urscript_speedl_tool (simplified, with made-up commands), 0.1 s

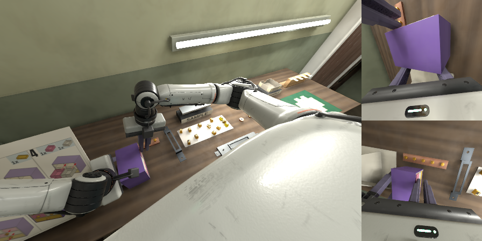R -152 457 240, -23 97 -10, 88 25 41, 11. L -253 510 171, -23 85 47, 38 52 -77, 70. Base. Camera 553, 0 76 65, 100 0 0

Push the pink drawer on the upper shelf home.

right: speedl(in_tool([0.016, 0.055, -0.035, 0.00, -0.04, 0.03]), a=5)
right: rq_move(230)
left: speedl(in_tool([0.000, 0.000, 0.000, 0.00, 0.00, 0.00]), a=5)
left: rq_move(116)
set_base([0.000, 0.000, 0.00])
